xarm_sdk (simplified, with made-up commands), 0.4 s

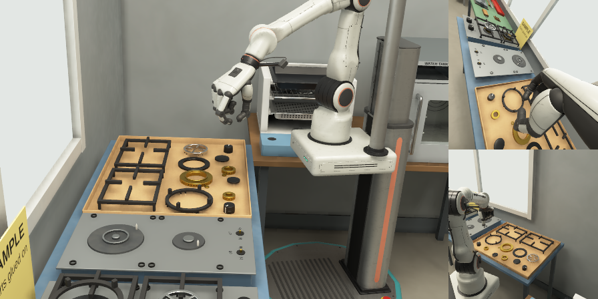R 488 220 1067, 1 0 -100, 85 52 0, 11, tips 24 42 155, 25 88 156, 9 61 106, -14 57 94, -30 56 85. Base. Camera 840 1910 1676, -17 -91 -38, -98 17 3
arm.set_servo_cartesian([487.8, 219.6, 1066.9, 179.8, 0.4, 121.2])
arm.set_gripper_position(68)
arm.move_thumb(23.9, 42.3, 154.7)
arm.move_index(25.3, 87.9, 156.5)
arm.move_middle(8.6, 61.2, 105.6)
arm.move_ring(-14.5, 56.8, 93.7)
arm.move_little(-30.2, 55.5, 84.7)
base.move(0.0, 0.0, 0.0)

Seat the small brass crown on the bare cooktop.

arm.set_servo_cartesian([484.7, 227.4, 1051.1, 180.0, 0.1, 125.1])
arm.set_gripper_position(31)
arm.move_thumb(24.6, 48.0, 152.8)
arm.move_index(25.8, 81.8, 154.4)
arm.move_middle(8.6, 61.7, 103.1)
arm.move_ring(-14.6, 57.4, 92.2)
arm.move_little(-29.9, 55.5, 83.1)
